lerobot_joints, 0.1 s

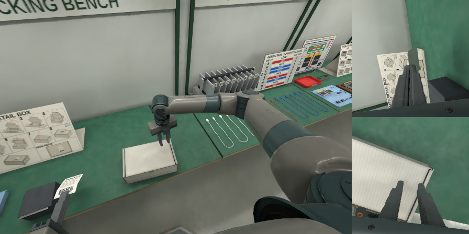R joints 66 31 -84 104 68 -89 65, 560 -117 132, 1 0 -100, 13 -99 0, 30. L joints 19 67 -91 133 -61 -77 21, 436 325 153, 97 -1 -24, -24 0 -97, 0. Torso joints 827. Base. Camera 130 -26 773, 65 -24 -72, -34 -94 0
{"right_j1.pos": 66.3, "right_j2.pos": 30.5, "right_j3.pos": -83.8, "right_j4.pos": 103.9, "right_j5.pos": 68.3, "right_j6.pos": -88.9, "right_j7.pos": 64.9, "right_grip.pos": 23, "left_j1.pos": 19.0, "left_j2.pos": 67.0, "left_j3.pos": -91.3, "left_j4.pos": 132.9, "left_j5.pos": -61.0, "left_j6.pos": -77.5, "left_j7.pos": 21.3, "left_grip.pos": 0, "t1.pos": 826.9, "forward.pos": 0.0, "left.pos": 0.0, "turn_left.pos": 0.0}

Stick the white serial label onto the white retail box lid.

{"right_j1.pos": 65.8, "right_j2.pos": 31.7, "right_j3.pos": -81.8, "right_j4.pos": 102.1, "right_j5.pos": 68.8, "right_j6.pos": -89.6, "right_j7.pos": 73.9, "right_grip.pos": 23, "left_j1.pos": 20.0, "left_j2.pos": 56.3, "left_j3.pos": -91.7, "left_j4.pos": 133.2, "left_j5.pos": -60.7, "left_j6.pos": -82.6, "left_j7.pos": 12.0, "left_grip.pos": 0, "t1.pos": 826.5, "forward.pos": -0.1, "left.pos": -0.1, "turn_left.pos": 0.0}
